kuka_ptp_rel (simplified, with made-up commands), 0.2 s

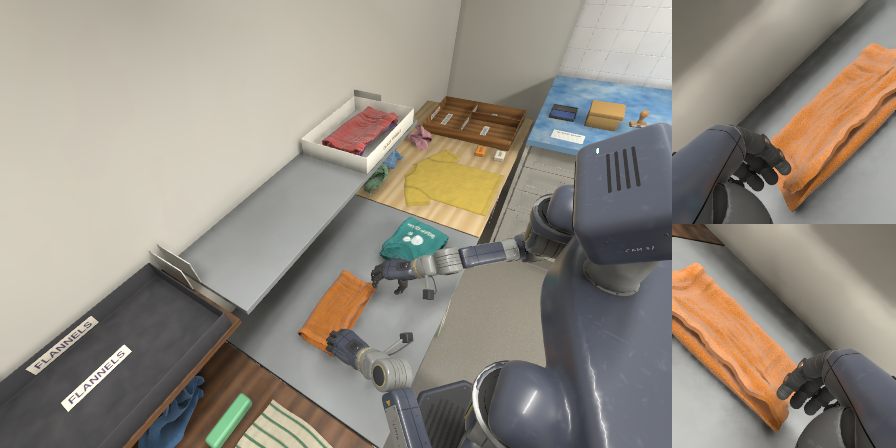R joints 83 37 -120 119 1 -55 41, 434 -121 66, 25 6 -97, 93 24 26, 55, tips 14 12 125, 21 82 125, 4 82 125, -13 83 122, -28 85 109. L joints 84 35 -120 119 1 -54 39, 435 117 67, 25 -7 -96, -93 25 -26, 55, tips 15 -12 125, 21 -82 126, 4 -82 126, -12 -82 122, -28 -85 110. Torso joints 594. Base. Camera 186 433 978, 43 -56 -71, -84 -54 -8

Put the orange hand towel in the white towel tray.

R: PTP_REL {A1 -3.24, A2 -1.45, A3 3.40, A4 -2.59, A5 1.19, A6 0.16, A7 -0.98}
R: GRIP(55.2)
L: PTP_REL {A1 -3.58, A2 -1.79, A3 3.37, A4 -2.39, A5 0.33, A6 -0.76, A7 -1.19}
L: GRIP(55.8)
